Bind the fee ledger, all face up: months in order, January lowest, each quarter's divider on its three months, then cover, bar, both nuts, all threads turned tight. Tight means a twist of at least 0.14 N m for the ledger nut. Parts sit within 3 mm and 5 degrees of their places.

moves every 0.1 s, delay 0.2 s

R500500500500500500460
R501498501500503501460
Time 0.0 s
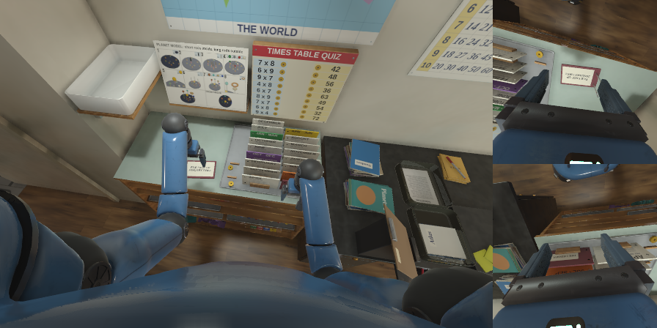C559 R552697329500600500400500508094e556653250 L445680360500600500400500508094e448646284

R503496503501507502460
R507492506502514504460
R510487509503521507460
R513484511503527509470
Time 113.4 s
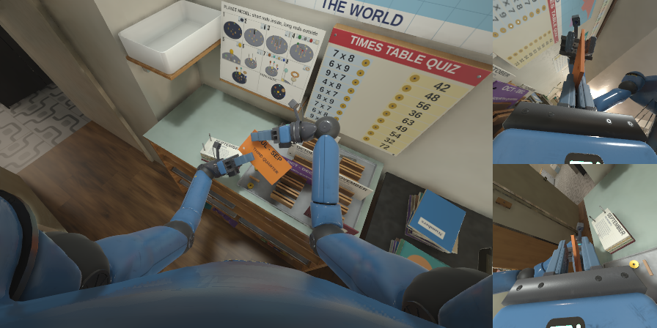C559 R509637362410539520542561568029e559646277 L508650351583444499458439433009e452648279

R532506506504498493500 L475513513490494503500
R533518514507498489500 L470514522483491505500
R532526520508498486496 L467515527479489506500
R532530523509498484500 L465515529478488507500
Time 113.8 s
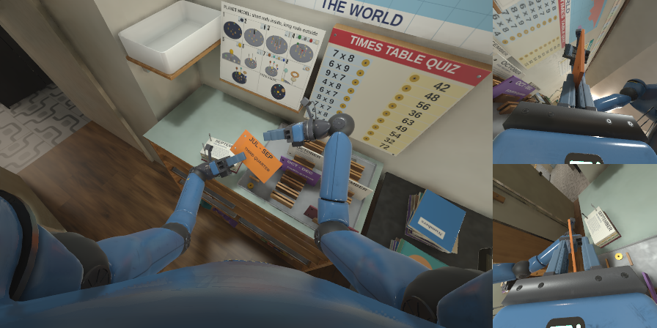C559 R522640365414547521546552572029e562644280 L498655356585450514467427440009e449649276

R531531524509498484500 L465516529477488507500
R532532523509498484500 L465516529477488507500
R532531524509497483500 L464517529477487507500
R532530524509498483500 L464517529477487507500
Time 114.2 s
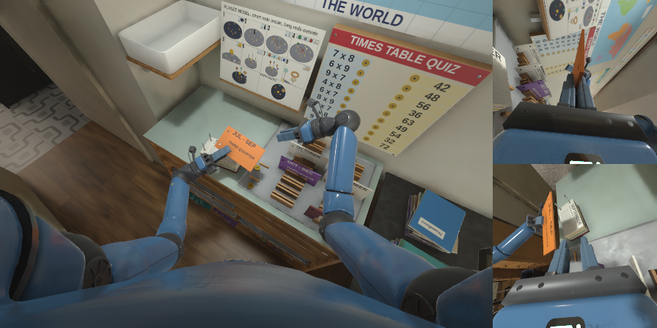C559 R535652374425561525552533578025e565642284 L484662368585466541483409461009e446650272

R530530523509498485500 L467518525479489507500
R528530521508498486500 L473518520482491506500
R521526515506499489500 L481515514488493504500
R512518509504500493500 L491510507494496502500
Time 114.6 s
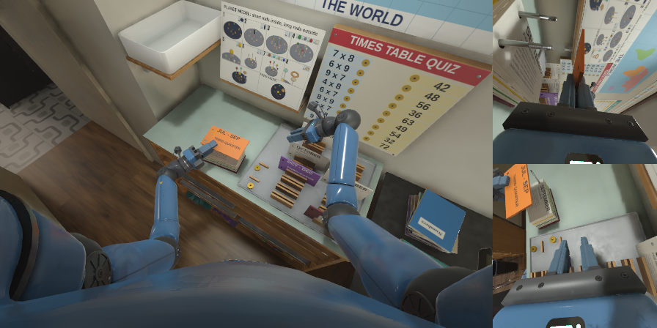C559 R548666384439573531554509584025e567639289 L469670379578493562497400492009e444651269

R506510504502500497500 L498506502
R502503501501500499500
R500500500
L500499499
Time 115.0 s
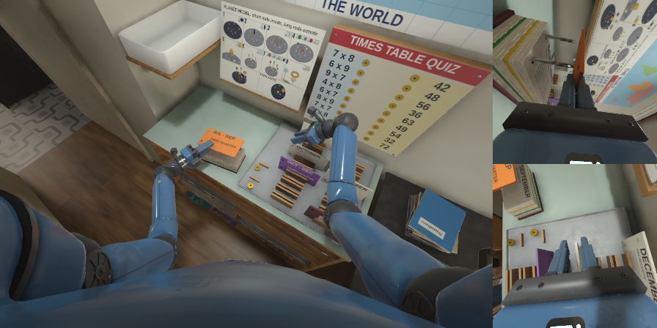C559 R553673388446577534553500584025e568637290 L465674382575500566500400500009e443651270

hold
R500504500 L500501500
R500513499 L500503500501501499500
R500520499 L500505500
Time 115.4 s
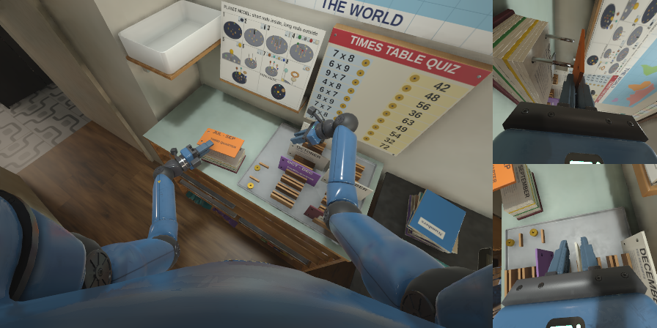C559 R553674388446577535554500584025e568638290 L465674382575500566500400500009e443651270

R500524500 L500506500
R500522500 L500508499
R500515499 L500511499
R500507500 L500510500
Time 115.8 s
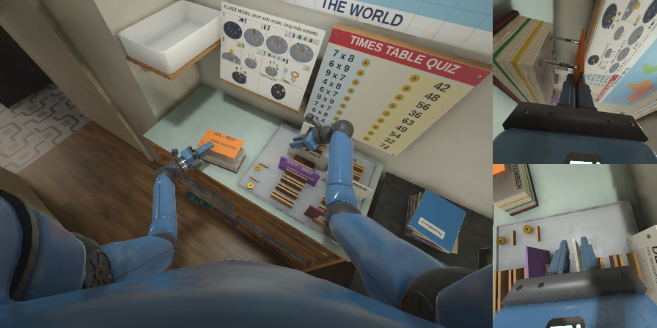C559 R553682388446577534554500584025e568638290 L465677382575499566499400499009e443650271

L500505500
hold
hold
R500500499500500500476
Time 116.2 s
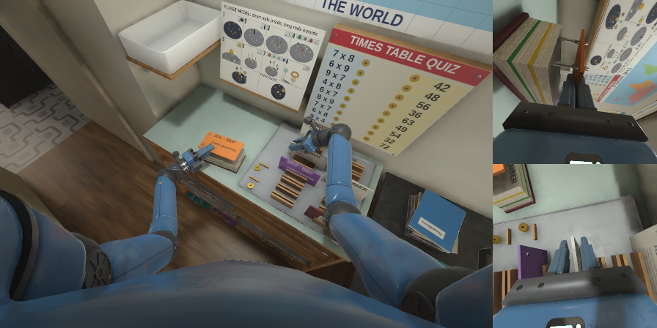C559 R553685388446577534554500584025e568638290 L465680382575499566499400499009e442650273

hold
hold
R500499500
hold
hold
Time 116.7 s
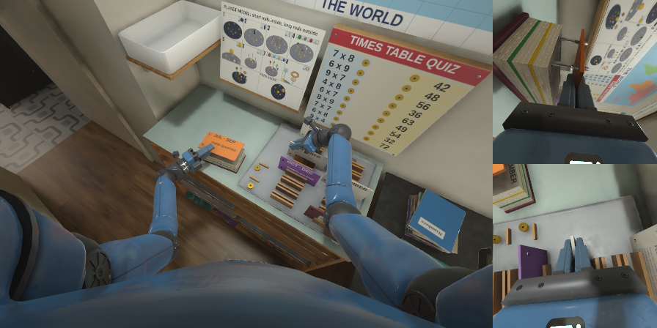C559 R553686388446577534554500584009e568638290 L465680382575499566499400499009e442650273

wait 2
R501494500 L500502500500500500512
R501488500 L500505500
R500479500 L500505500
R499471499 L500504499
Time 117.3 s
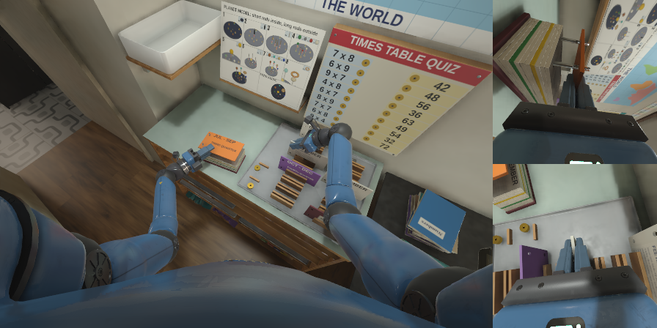C559 R553684388446576535554500584009e568638290 L465681382575499566499400499009e442650273

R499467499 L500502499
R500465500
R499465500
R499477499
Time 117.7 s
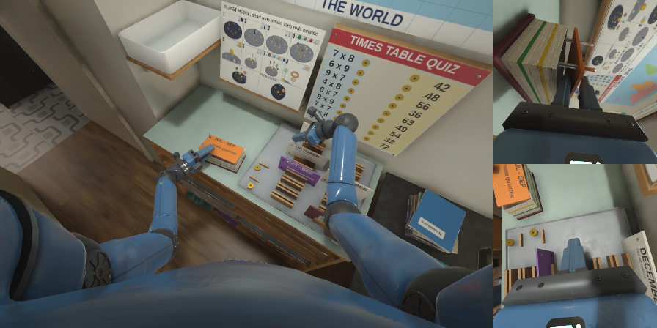C559 R553671388446577535554500584000e568638290 L465682382575499566499400499021e442649274

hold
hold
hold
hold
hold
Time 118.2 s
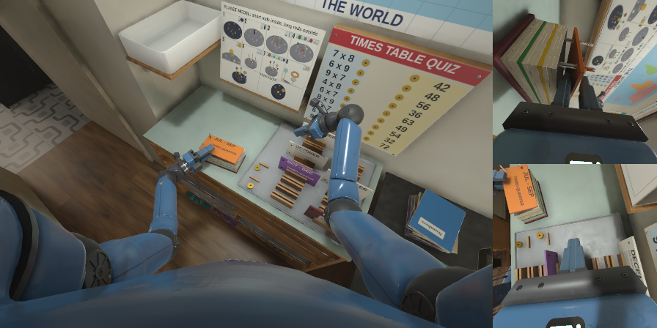C559 R553663388446577534554500584000e568637292 L465682382575499566499400499021e442649274

R500501500500500500524 L504500494
R500503500 L510500486
R499507500 L518499475
R499510500 L523498467
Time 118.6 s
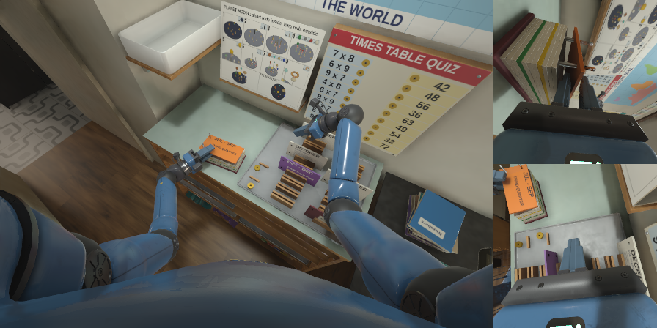C559 R553664388446577534554500584000e568637291 L466683380575499566499400499021e443651270

R499511501 L521495466
R499512501 L515490470
R499512501 L506483478500500500500
R499511501 L497479487
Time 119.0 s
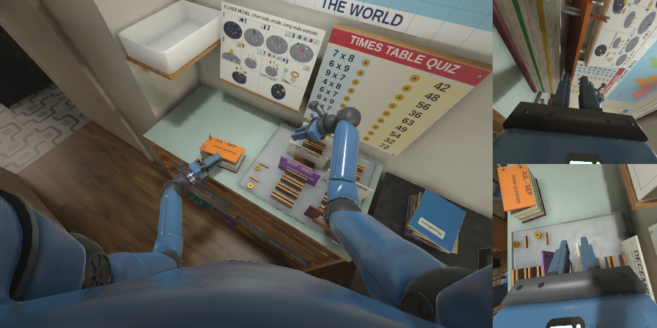C558 R552668389446577534554500584024e568637291 L475681367575499566500400500021e448653254

R499508500 L494482493
R499505500 L496488496
L498494498
R500501500
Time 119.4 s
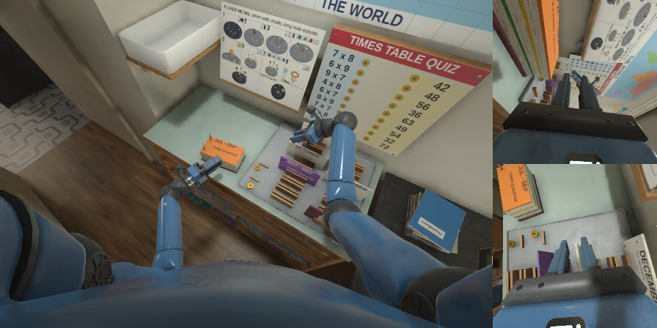C559 R552672389446577534554500584024e568637291 L475674362575500566500400500021e450653248

hold
hold
R500508500
R501517500
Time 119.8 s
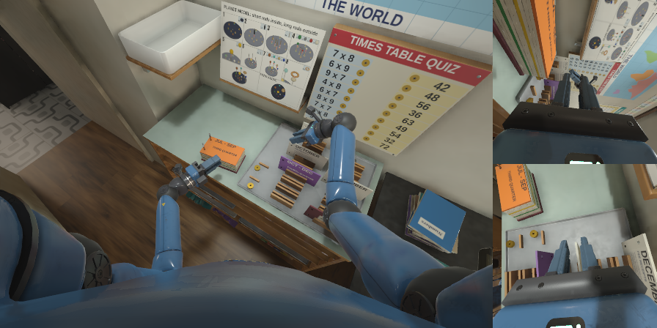C559 R552673389446577534554500584024e567637291 L474672361575500566500400500021e450653248

R501523500
R501524500
R500518500
R500510500
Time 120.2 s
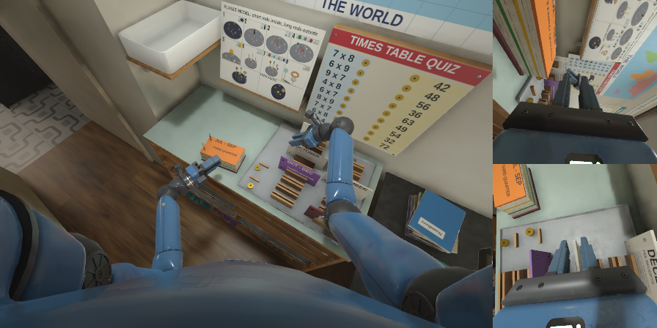C559 R552680389446577534554500584024e568637291 L474672361575499566500400500021e450653248

R500505500
R500501500
hold
R500499499500500500476
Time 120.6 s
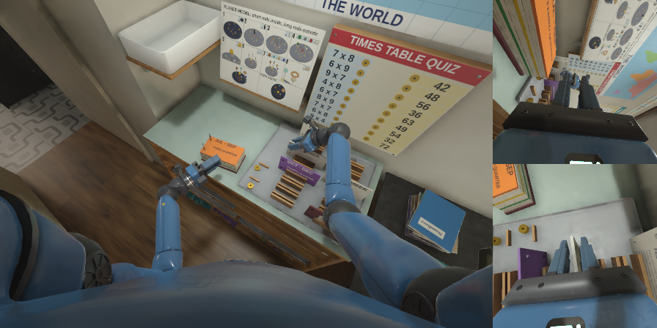C559 R552685389446577534554500584024e568637291 L474673361575500566500400500021e450653248

hold
R500500500
hold
hold
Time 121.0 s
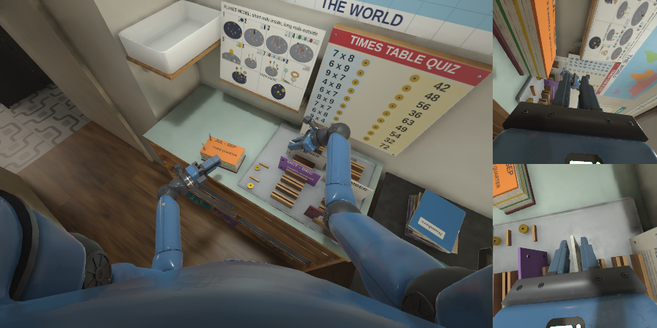C559 R552685389446577534554500584022e568638290 L474673361575500566500400500021e450653248

hold
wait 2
R500494500 L503498499503501499512
R500488500 L506495498506503498500
R500478500 L511492496510505497500
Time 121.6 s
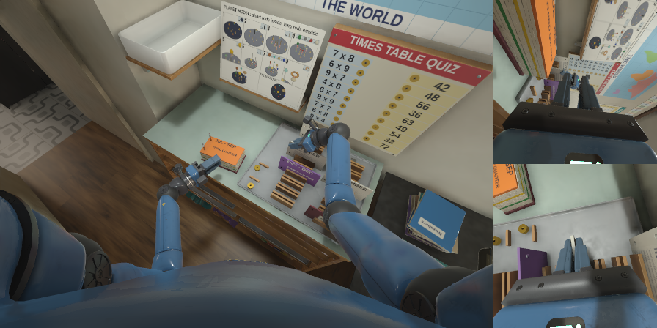C559 R552685389446577534554500584009e568638290 L474672361575499566500400499021e450653248

R500469499 L516489494515508496500
R500461499 L518487493517509495500
R498456499500500501500 L518487493518509494500
R489455494497501504500 L519487493518510494500
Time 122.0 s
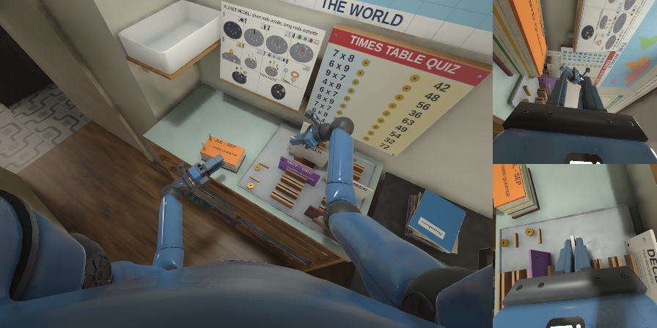C559 R552676389446577535554500584009e568638291 L479669360580486559495401484033e449653251

R478459486494501509500 L518487492518510494500
R463464476491502516500 L518488492519510494500
R451469468488503522500 L518488491519510494500
R445471464486503524500 L518488491518510495500
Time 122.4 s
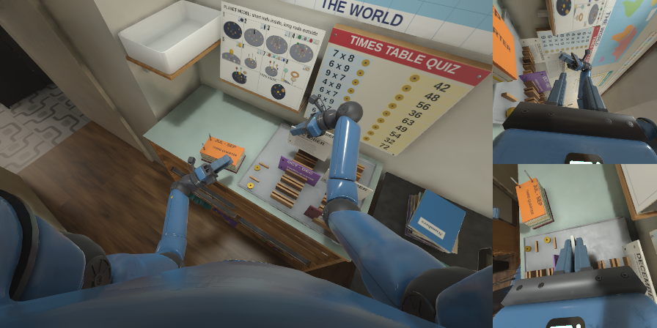C559 R545655384439573532555510583009e566638290 L488663356585463537480412457033e448652264

R444471464486503525500 L518488491518510495500
R447473467487503524500 L518488492516509495500
R452477471488503521500 L520487493514508496500
R465486481492502514500 L524485495510505497500
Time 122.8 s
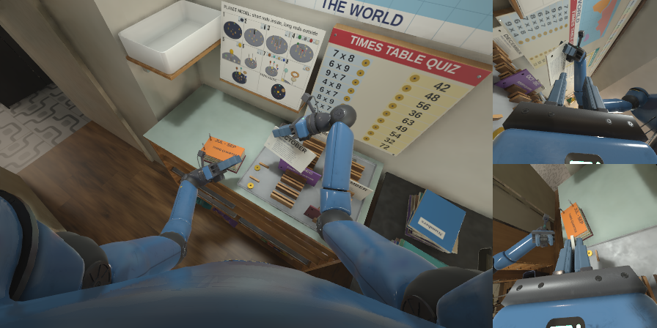C559 R522642369418553523550545574009e561643282 L496658352585448512465429438033e449649277

R478494491496501508500 L525483497505503498500
R488499497 L521486498
R494501499 L514491499500500500468
L506496500
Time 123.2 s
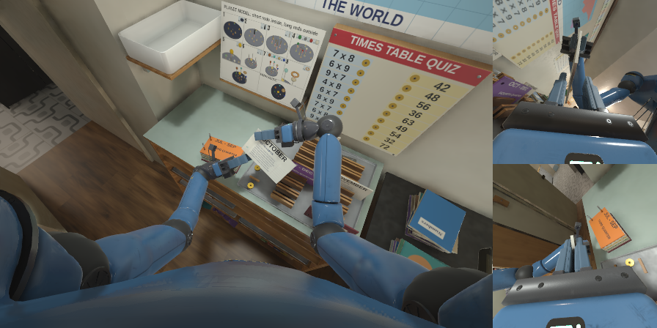C559 R509637362411540520542560568009e559646277 L505652351583444499458439433033e452648280

hold
hold
hold
hold
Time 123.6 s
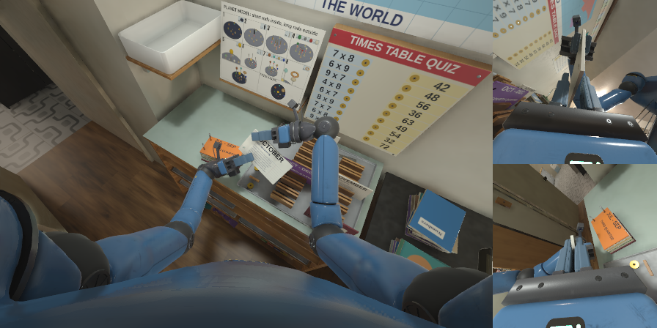C559 R507637362410539520542561568009e558646277 L509650351583444499458439433017e453648279

hold
hold
R500500500500500500520
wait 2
L500499499
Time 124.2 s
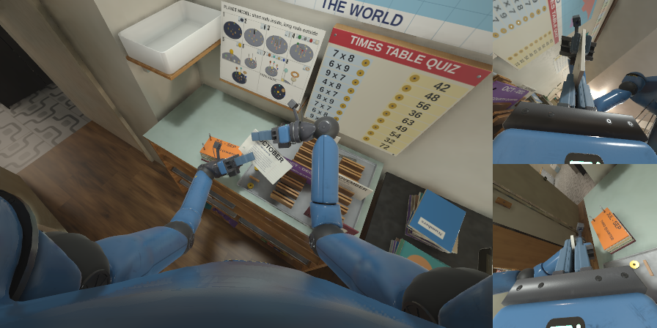C559 R507638362410539520542561568010e558646277 L509650351583444499458439433008e453648279

hold
hold
R503498499 L499501500
R509495498 L496503500
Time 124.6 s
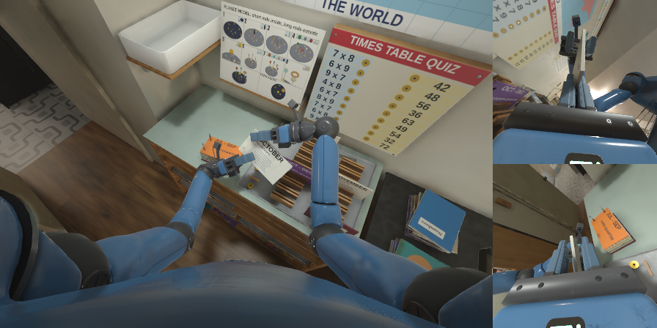C559 R507638362410539520542561568029e558646277 L509650350583444499458439433008e452648279

R520495496500500499500 L490505503499499501500
R533498493502500497500 L482509507495498502500
R545506492504499493500 L475512513490495503500
R554518492506498489500 L470514521484491505500
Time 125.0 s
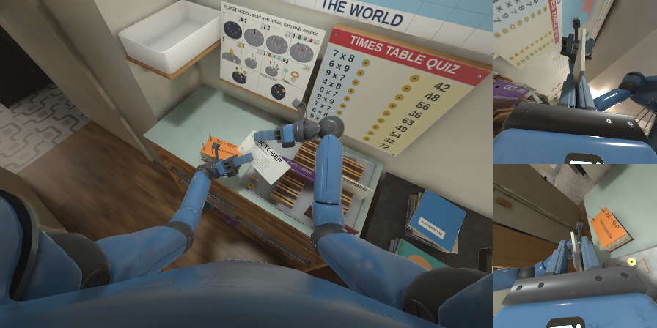C559 R512636361411540520542560568029e559646277 L507651351583445500459438433008e452648279

R559526492508497486496 L467515526479489507500
R560530492509497484500 L465516528477488507500
R561532493509497483500 L465516529477487507500
R561533493509497484500 L464516529477487507500
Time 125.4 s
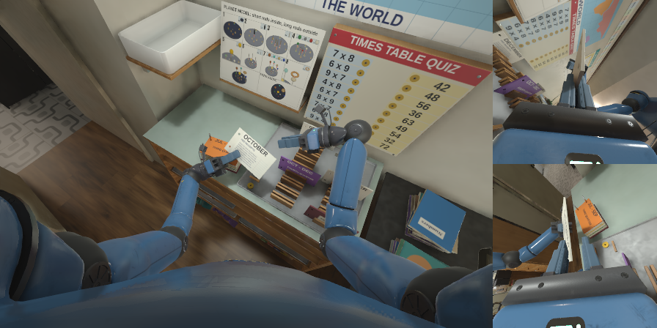C559 R538645358418553523550544575029e567646274 L492658361586456526474419448008e447650273

R561532493509497484500 L464517529477487507500
R562532493509498483500 L464517528477488507500
R559532494508498484500 L467517525479489507500
R554531495508498485500 L472517520482490506500
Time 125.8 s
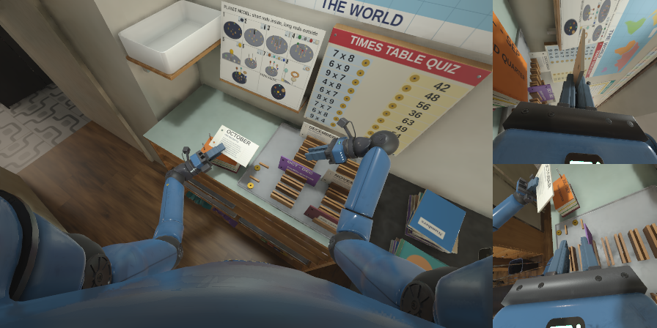C559 R565659355432567529554521581025e572647270 L476666374582480554491403477008e444651269

R541526496506498488500 L481515513488493504500
R524520497503499493500 L491511507495497502500
R511512499502500496500 L498506502498499500500
L500502500
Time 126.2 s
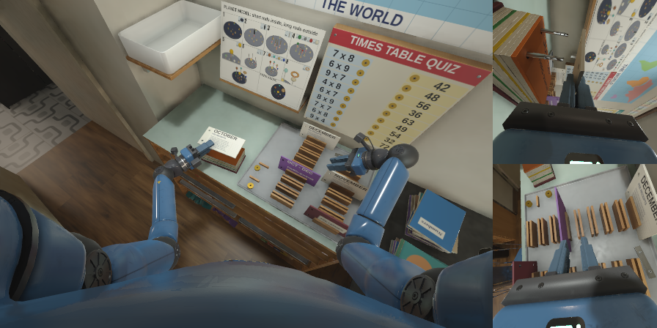C559 R584670353443575534554503584025e575647269 L465672381575499566500400498008e443651269

R501500500
hold
R500500500
hold
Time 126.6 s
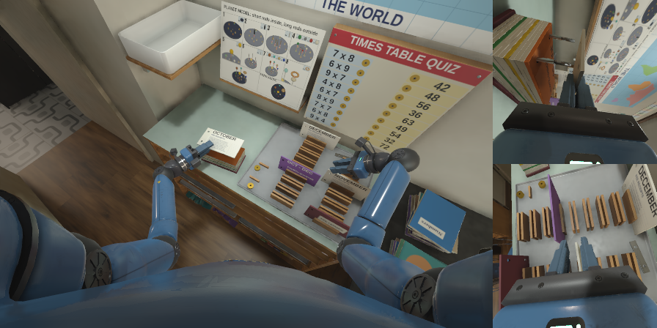C559 R587673353446577535554500584025e575647268 L465674382575500566500400500008e443651270

R500501500 L500500500
R500508500 L500502500
R500517500 L500504500
R500523500 L500505500
R501524500 L500506500
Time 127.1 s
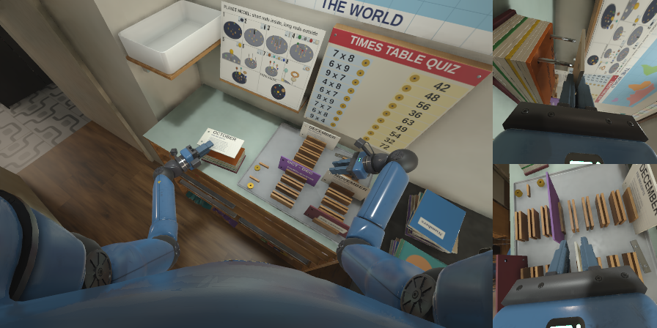C559 R587676353446577535554500584025e575647268 L465675382575500566500400500008e443651270

R500519500 L500510500
R500511499 L500512500
R500505499 L500508500
hold
